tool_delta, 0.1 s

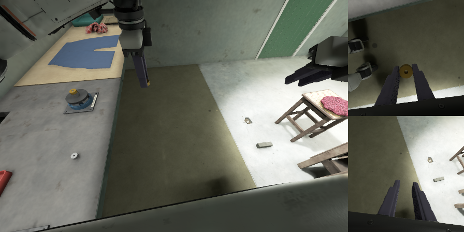R 386 247 331, 14 82 55, 97 0 -26, 28. L -106 279 375, 0 100 0, -6 0 100, 29. Base. Camera 528, 0 79 61, 100 0 0

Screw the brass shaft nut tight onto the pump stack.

R500500499500500500500 L500500499500500500471 B448500503
